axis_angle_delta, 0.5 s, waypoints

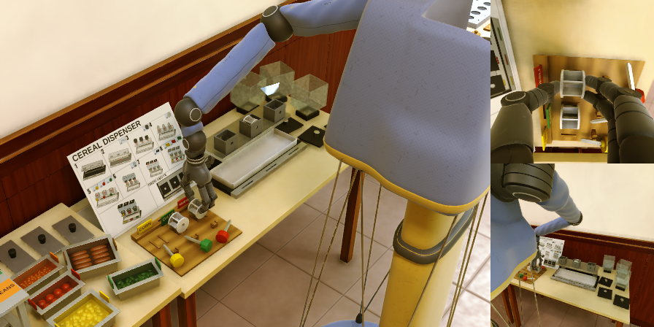R 629 176 72, 0 0 -100, -100 8 0, 38, tips 0 -30 176, 15 30 178, -15 30 178. Base. Camera -559 1402 1522, 50 -62 -60, -78 -63 1

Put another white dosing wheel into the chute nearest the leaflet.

position: 3.5 -10.8 14.3; rotation: -0.14 0.21 0.97 0.5; gripper: 2.4; thumb: 0.0 1.4 -0.4; index: 0.0 -1.3 -0.3; middle: 0.0 -1.1 -0.3
base: 0.0 0.0 0.0
